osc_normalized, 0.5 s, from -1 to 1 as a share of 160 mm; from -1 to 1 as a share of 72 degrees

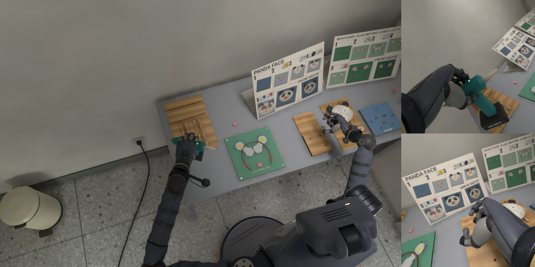R 423 -479 162, 55 53 -64, 70 -71 0, 20, tips 17 22 107, 17 71 108, 6 44 74, -10 40 66, -21 39 60. L 579 135 312, 42 -38 -83, -62 55 -56, 35, tips 15 -24 124, 21 -74 126, 4 -75 125, -12 -75 122, -27 -70 109. Base. Camera 181 314 1440, 35 -19 -92, -50 -87 -1

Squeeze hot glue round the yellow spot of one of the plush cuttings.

[0.136, 0.279, -0.035, 0.151, 0.204, 0.092, 0.14, -0.014, -0.088, 0.069, -0.013, 0.084, 0.069, 0.000, 0.000, 0.000, 0.000, 0.000, 0.000, 0.000, 0.000, 0.000, -0.101, -0.376, -0.184, -0.114, 0.134, -0.087, 0.58, 0.000, 0.000, 0.000, 0.000, 0.000, 0.000, 0.000, 0.000, 0.000, 0.000, 0.000, 0.000, 0.000, 0.000, 0.000, 0.000, 0.000, 0.000]
